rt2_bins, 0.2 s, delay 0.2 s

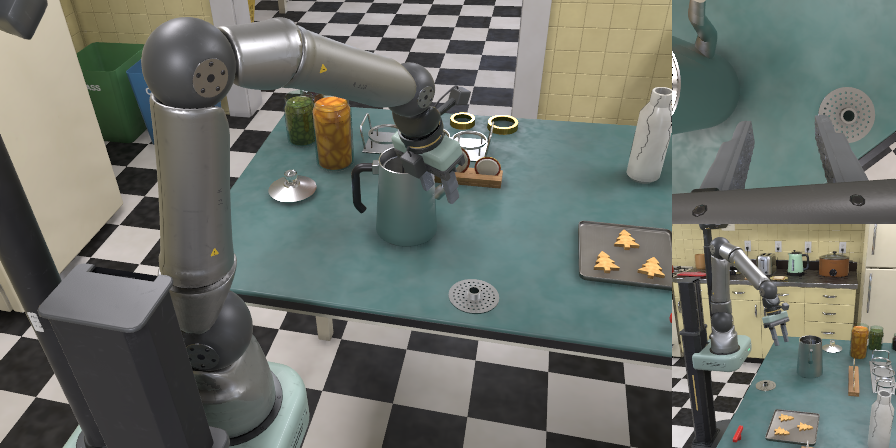R 409 -264 185, 28 -19 -94, -55 -83 0, 46. Camera -534 -394 820, 76 26 -59, 27 -96 -7

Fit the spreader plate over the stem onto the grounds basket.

0 113 113 98 127 127 112 137
